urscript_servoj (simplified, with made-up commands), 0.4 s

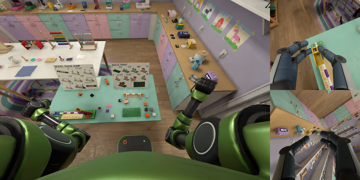R joints 31 4 134 160 92 103, 515 -472 1156, 83 -12 -54, 37 85 38, 29, tips 0 -24 146, 12 22 147, -12 22 146. L joints 59 14 95 25 -71 77, 400 748 984, 9 70 -71, 89 -38 -26, 17, tips 0 15 146, 12 -27 147, -12 -13 147. Torso joints 703. Base. Head -2 58. Camera 102 -2 1694, 53 -2 -85, -4 -100 0
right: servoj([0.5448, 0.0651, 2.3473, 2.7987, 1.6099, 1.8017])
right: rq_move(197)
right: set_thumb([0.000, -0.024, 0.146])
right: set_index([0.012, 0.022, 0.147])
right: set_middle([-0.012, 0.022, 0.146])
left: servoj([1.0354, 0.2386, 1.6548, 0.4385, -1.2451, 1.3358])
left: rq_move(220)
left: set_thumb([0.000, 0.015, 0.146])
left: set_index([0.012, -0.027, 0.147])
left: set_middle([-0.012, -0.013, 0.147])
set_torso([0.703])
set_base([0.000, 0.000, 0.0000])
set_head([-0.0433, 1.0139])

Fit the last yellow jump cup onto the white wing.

right: rq_move(198)
right: set_thumb([0.000, -0.024, 0.145])
right: set_middle([-0.012, 0.023, 0.146])
left: servoj([1.0442, 0.2527, 1.6039, 0.4495, -1.2139, 1.3096])
left: rq_move(250)
left: set_thumb([0.000, 0.009, 0.144])
left: set_index([0.012, -0.026, 0.147])
left: set_middle([-0.012, -0.003, 0.143])
set_head([-0.0459, 1.0137])
